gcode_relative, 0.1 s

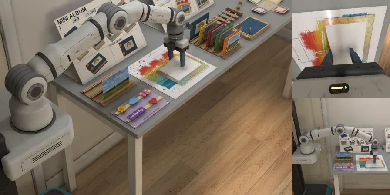R 796 -50 27, 0 -13 -99, 4 -99 13, 54. Base. Camera -565 -1176 1286, 55 53 -64, 70 -71 1

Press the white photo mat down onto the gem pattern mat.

G91 G1 X-0.1 Y0.1 Z-0.5 A0.9 B0.0 C0.0 S53.7
